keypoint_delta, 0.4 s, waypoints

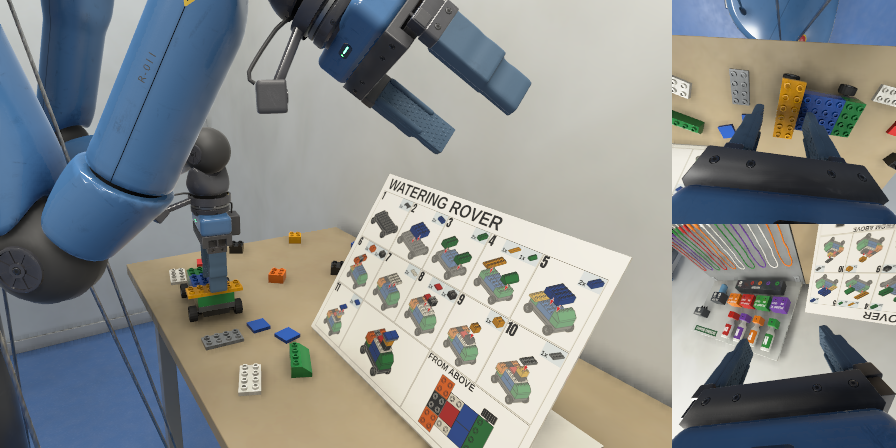R 107 39 400, 81 58 -3, -27 44 86, 94. L -203 368 782, 1 100 0, -41 0 91, 55. Base. Camera 449, 1 32 95, 100 -3 0

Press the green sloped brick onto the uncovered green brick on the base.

R500500500 L613491402510501528491501470 B500500500
